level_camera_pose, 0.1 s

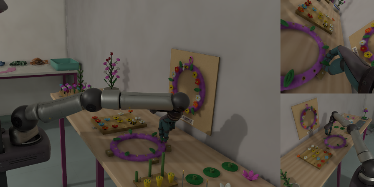R 128 510 1108, 0 100 0, -23 0 97, 13, tips 16 33 125, 24 61 125, 7 61 126, -10 43 56, -22 42 50. Base. Camera 557, 1 26 96, 100 -3 0
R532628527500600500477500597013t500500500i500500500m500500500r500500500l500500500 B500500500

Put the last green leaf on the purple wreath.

R532627527500600500477500597001t501516495i499493498m499491496r500499500l501500500
